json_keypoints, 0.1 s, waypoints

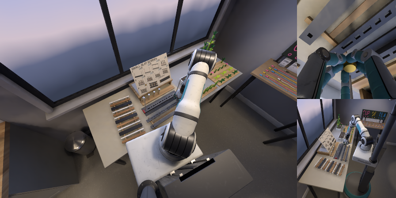R 452 -375 79, 13 -4 -99, 99 9 13, 30, tips 0 -14 142, 13 -6 143, 19 21 145, -18 20 145, -13 -5 142. Base. Camera 7 156 1015, 50 -22 -83, -41 -91 0
{"arm": {"points": [436.8, -370.9, 198.2, 427.8, -377.4, 76.1, 477.2, -372.9, 82.5], "thumb": [0.0, -14.1, 142.4], "index": [13.0, -5.9, 143.2], "middle": [18.7, 21.0, 144.8], "ring": [-18.2, 19.6, 144.6], "little": [-13.3, -5.0, 142.4]}, "base": [0.0, 0.0, 0.000]}

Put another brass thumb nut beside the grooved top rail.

{"arm": {"points": [387.4, -445.9, 194.3, 384.8, -450.6, 73.1, 420.3, -447.4, 77.5], "thumb": [0.0, -13.8, 142.3], "index": [9.0, -3.2, 140.4], "middle": [12.4, 17.0, 141.3], "ring": [-11.5, 15.6, 141.4], "little": [-10.0, -3.3, 140.4]}, "base": [0.7, -0.1, 0.000]}
